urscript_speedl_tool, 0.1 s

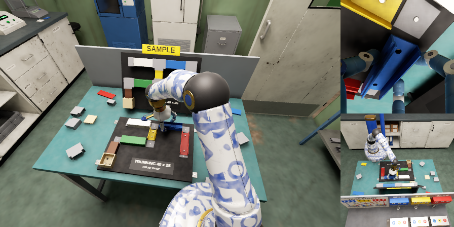R -22 656 497, 17 98 11, 14 -13 98, 48, tips 0 -34 146, 25 17 146, -26 18 145. Base. Camera 1553, 0 76 66, 100 0 0

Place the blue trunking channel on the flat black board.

speedl(in_tool([-0.005, 0.006, -0.039, 0.00, 0.00, 0.00]), a=5)
rq_move(195)
set_thumb([0.000, 0.000, 0.000])
set_index([0.000, 0.000, 0.000])
set_middle([0.000, 0.000, 0.000])
set_base([0.000, 0.000, 0.00])
